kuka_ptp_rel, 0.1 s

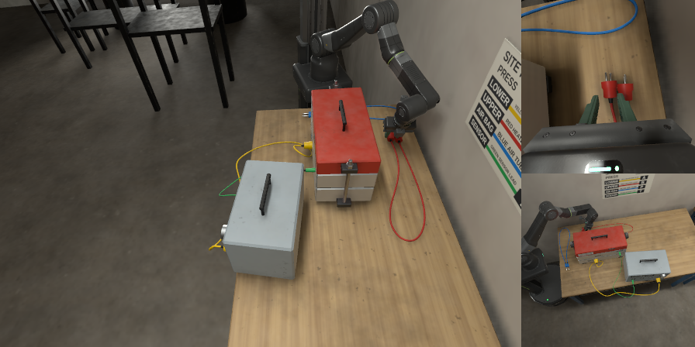R joints -13 63 50 11 90 -152, 637 106 898, -41 10 -91, 30 95 -4, 33. Torso joints 482. Base. Camera 1535 -532 1800, -68 5 -73, 18 98 -10

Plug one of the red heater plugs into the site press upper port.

PTP_REL {A1 -0.19, A2 0.33, A3 0.26, A4 0.08, A5 -0.60, A6 0.06}
